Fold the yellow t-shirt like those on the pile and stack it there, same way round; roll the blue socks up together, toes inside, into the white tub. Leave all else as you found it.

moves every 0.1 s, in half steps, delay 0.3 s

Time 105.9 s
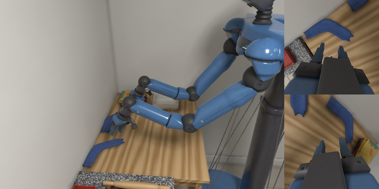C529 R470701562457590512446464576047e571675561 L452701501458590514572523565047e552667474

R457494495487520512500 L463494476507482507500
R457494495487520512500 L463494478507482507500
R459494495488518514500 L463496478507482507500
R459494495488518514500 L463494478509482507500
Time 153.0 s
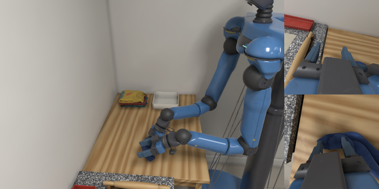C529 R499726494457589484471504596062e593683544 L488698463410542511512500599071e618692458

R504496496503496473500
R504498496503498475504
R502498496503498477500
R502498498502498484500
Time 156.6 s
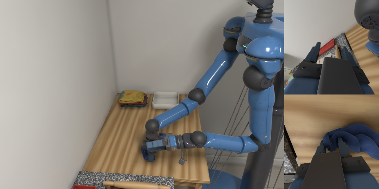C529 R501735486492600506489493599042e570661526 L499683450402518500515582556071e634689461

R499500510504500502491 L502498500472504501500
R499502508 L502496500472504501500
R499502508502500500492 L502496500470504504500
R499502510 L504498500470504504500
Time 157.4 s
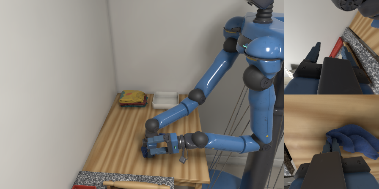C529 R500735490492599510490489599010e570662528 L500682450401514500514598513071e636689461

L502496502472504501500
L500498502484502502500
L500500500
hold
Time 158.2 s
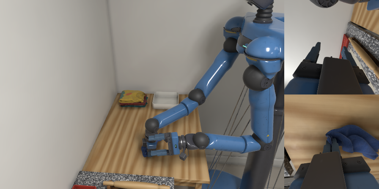C529 R500735491492599511490488599008e571662528 L501681450401511501511598483071e637689462

R500458518486502500500 L509500507490500499500
R498456518486500500500 L509500505490502501500
R496454519486500500500 L507502507490502501500
R496454521484502500500 L507502507490502499500
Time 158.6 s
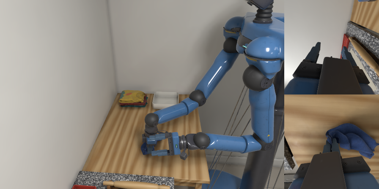C529 R500729493492600505491495599008e573667532 L502681451401511502511597478071e638688462

R494452521482502500500 L507502509490502499503
R495452523482502498500 L507502511488502501500
R493448525482504498500 L507500511488504501500
R491446527480504500500 L507500509488504499500
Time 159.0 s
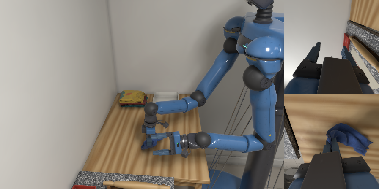C529 R500719498492599493491506599008e575671538 L504681452401511502510595470071e640688462

R491444529478504501500 L507500511488502499500
R490442531476504499500 L508500513488502501500
R488440532476506499500 L506502513488504501500
R485440530476506501500 L505502511488504499500
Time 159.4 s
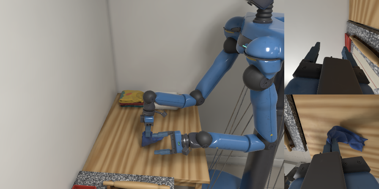C529 R498708503491597479493521598008e575673544 L506682454401511503509592461074e642687461

R483440526474506501500 L504500514488504499500
R482440520474506501500 L504500516486504502500
R482440516476506501500 L504500516486504502503
R481440512476506501500 L506502515486504500500
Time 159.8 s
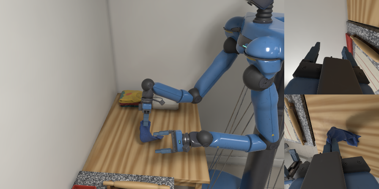C529 R495694510490592461497539592008e572673551 L507682457401511505508588453074e644686460

R479440511476506501500 L506502517486504500500
R477440509476506501500 L506500517484504502500
R477438509476506503500 L504500520484504502504
R477440509476506503500 L505502522484506500500
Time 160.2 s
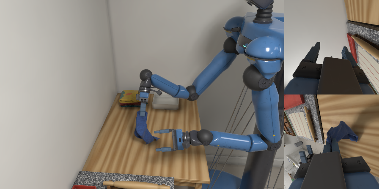C529 R491681514487583445501555583008e569670556 L508682460401511506506582443074e645686459

R477440507474506503500 L507502521484506500500
R477440507474506503500 L507502521484506500500
R479442507476506503500 L507502523482506500500
R480446504478506503500 L507502525482506502500
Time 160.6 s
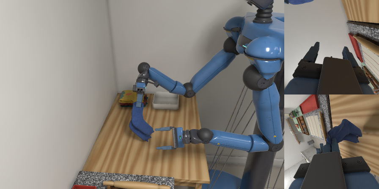C529 R486667516483571432503570572008e564667561 L509683465401511509503574433078e646686456

R482450502480506502500 L507502525482506502503
R484452502480504502500 L505500526482508500500
R486454502480502502500 L505500528482508500504
R486456500480502502500 L508502529482508500500
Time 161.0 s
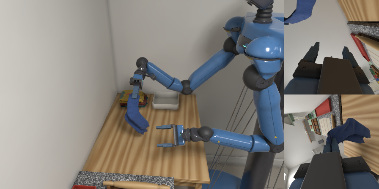C529 R481655518478557421505582558008e561664564 L510683470401512511499565424078e647685454

R488458499482504502500 L508502529480508500500
R488458497484504504500 L508502529480508500500
R487460495482502504500 L508502529480508500500
R489464495482502502500 L506502532480508500500
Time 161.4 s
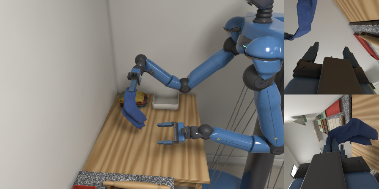C529 R478644518475544414504589545007e559662567 L512684476402514515494553415082e647685451

R491466495484502502500 L506500534478508503503
R491466495486502502500 L508502533478508503500
R491470495488502501500 L508502531480508500500
R496482496492502503500 L504500518488506499500
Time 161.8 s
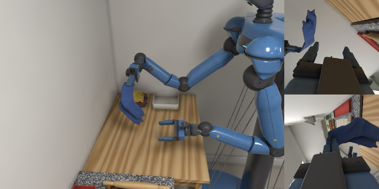C529 R475636517472533410503594533007e558661568 L513684482403516519489539409082e646685447

R500494498 L501500506
R502500500498500500500
hold
R500500500
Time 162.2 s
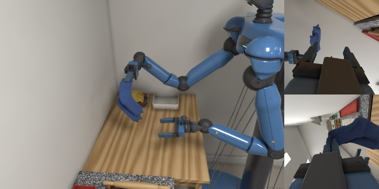C529 R473630516471525408502597525007e557660568 L515684488404518521484525405085e644686445

hold
hold
hold
hold
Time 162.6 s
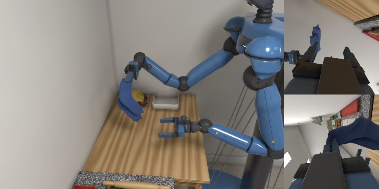C529 R473630516471524407502597524007e557660568 L515685489404518522483525405085e644686445

hold
hold
hold
hold
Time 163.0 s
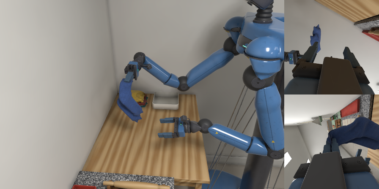C529 R473630516471524407502597524007e557660568 L515685489404518522483526405085e644686445

hold
hold
R500500500500504500500 L495494505498500498497
R500500500500508500500 L491488509496500496500
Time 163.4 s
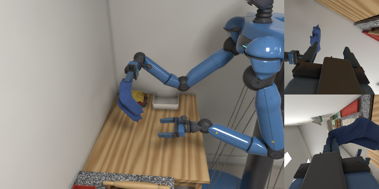C529 R473630516471524407502597524007e557660568 L515685489404518522483526405085e644686445

R500502500500510500500 L487486512495500495500
R500502498500512500500 L484484514495500493500
R500502498500514500500 L484482516493502491495
R500502500498516500500 L484482516493502491493
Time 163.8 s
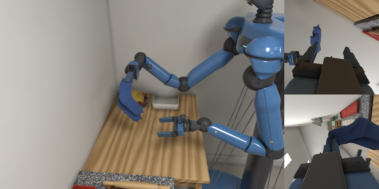C529 R473630516468524408503597525007e558661567 L513683490404519521484524404085e642686445

R500502500498516500500 L482480518493502493500
R500500500500516500500 L480478518493502491500
R500502500500518500500 L478478519493500491500
R498502500500518500500 L478476519491500491495
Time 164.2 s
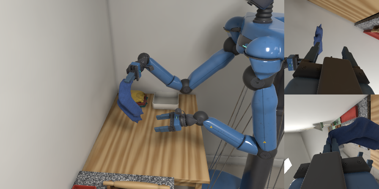C529 R473631516458524412506597524007e562665566 L510680493406527521484521403075e634689448

R500502498500516500500 L478476521491502491500
R500502500500518500500 L478478521493502491500
R500502500500518500500 L478478519491502489500
R500500500500516500500 L480478518491502491495
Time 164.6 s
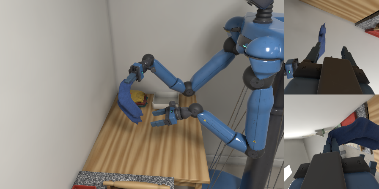C529 R473631516447524419509597523007e565668564 L505675497408534520485515402070e622691453

R500502500500516500500 L482478518493500491500
R500502502498516500500 L482480516493500491500
R502502500498514500500 L484482514493502493500
R502502500500512500500 L486484514495502493495
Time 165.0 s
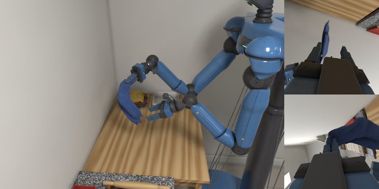C529 R473631516437524426512597522007e569671562 L500670501411542518484510402065e610692460

R500500500500512500500 L487486512495500495500
R500500500500510500500 L489488509496500496500
L495492505
L498496502500500498500
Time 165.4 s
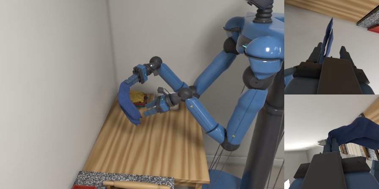C529 R473632516429524434514597520007e572673560 L496666505414548517484506401060e599690466

hold
hold
hold
hold
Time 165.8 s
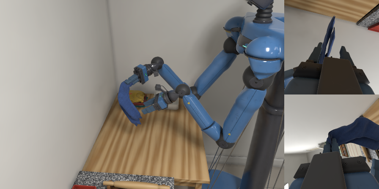C529 R473632516426524437515597520007e573674559 L495664506415550516484505401060e595689468

L500500500500500500495
L490502501
L478504505500500500490
L474504505
L474504505500500500490
L476504505
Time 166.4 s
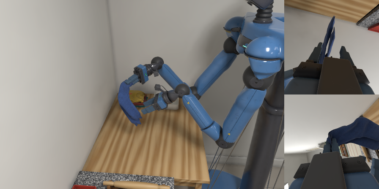C529 R473632516426524437515597520007e573674559 L494665506415551516484505401060e595689468

L478504505500500502495
L477504507
L479504507500500500500
L486504504
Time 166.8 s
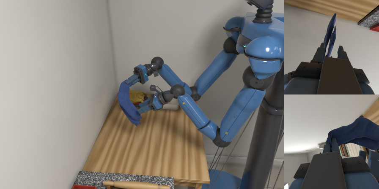C529 R473632516426524437515597520007e573674559 L488666508415551516484505401045e591688470

hold
hold
L502498498500500500487
hold
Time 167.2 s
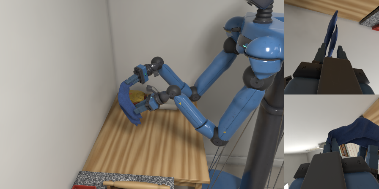C529 R473632516426524437515597520007e573674559 L484667509415551516484505401040e589687471

hold
hold
L500500502500500500487
hold
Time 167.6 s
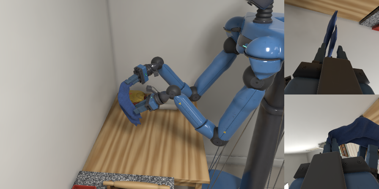C529 R473632516426524437515597520007e573674559 L484667509415551516484505401037e589687471

hold
hold
hold
hold
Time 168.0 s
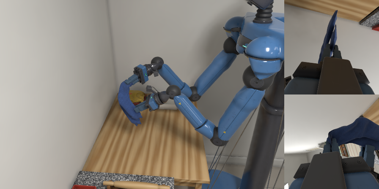C529 R473632516426524437515597520007e573674559 L484667509415551516484505401014e589687471

hold
hold
hold
hold
hold
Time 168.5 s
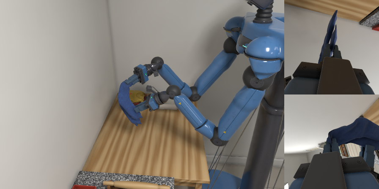C529 R473632516426524437515597520007e573674559 L484667509415551516484505401014e589687471

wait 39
L500498500500500500493
L500498500500500500493
L502500500500500500493
L502500500500500500495
hold
hold
hold
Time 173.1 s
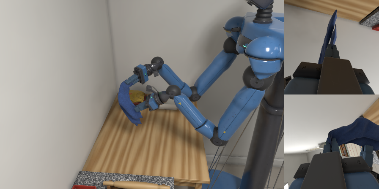C529 R473632516426524437515597520007e573674559 L484667509415551516484505401004e589687471

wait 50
L500504498
L498508498
L498510500
L500512500
L500514500
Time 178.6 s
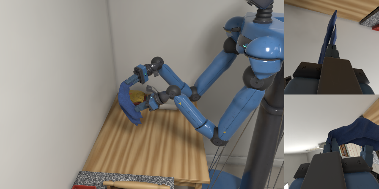C529 R473632516426524437515597520007e573674559 L484667509415551516484505401003e589687471

L500516498
L498518498
L498518498
L498518498
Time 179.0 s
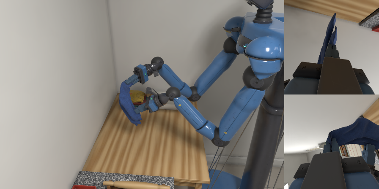C529 R473632516426524437515597520007e573674559 L483670509415551516484505401003e590688470

L500518500
L500518500
L498518498
L498516498
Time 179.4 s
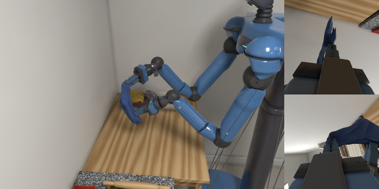C529 R473632516426524437515597520007e573674559 L483674508415550516484505401003e592688469

L500514500
L500514500
L500512500
L500508498
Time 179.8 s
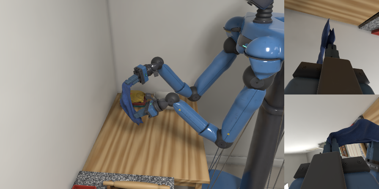C529 R473632516426525437515597520008e573674559 L482678508415550516484505401003e593689468

hold
hold
hold
hold
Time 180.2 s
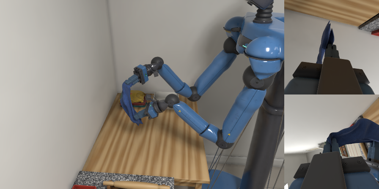C529 R473633516426525437515597520008e573674559 L482679508415550516484505401003e594689467

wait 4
L502500500
L502494502
L504488502
L504484502
L502482502
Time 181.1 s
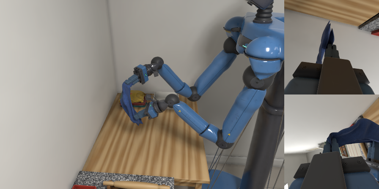C529 R473632516426525437515597520008e573674559 L482679508415550516484505401003e594689467

L502480500
L502480500
L502482502
L502484502
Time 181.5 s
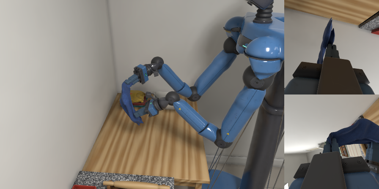C529 R473632516426524437515597520007e573674559 L483675508415550516484505401003e593689468

L502486500
L502490500
hold
hold
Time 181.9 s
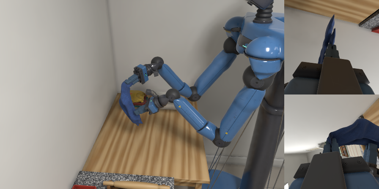C529 R473632516426524437515597520007e573674559 L483672509415551516484505401003e591688469

L500500500
R500500500500500500504
hold
hold
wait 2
